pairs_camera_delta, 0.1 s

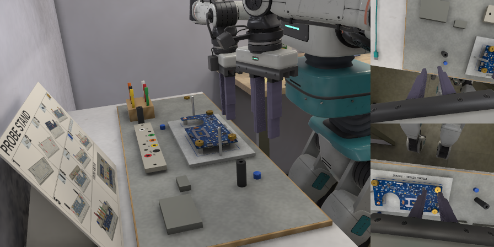R 117 -30 1026, 8 93 35, 17 33 -93, 32. L 169 11 784, 10 93 35, -50 -26 83, 32. Base. Camera 461, -9 -93 -35

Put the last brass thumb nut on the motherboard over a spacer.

R: position x=-14 y=-26 z=+46 rotation rx=-0.4 ry=-8.1 rz=-3.4 grip=+4 | L: position x=-11 y=-7 z=+54 rotation rx=+0.0 ry=+0.1 rz=+0.0 | base forward=+0 left=+0 turn_left=+0.0
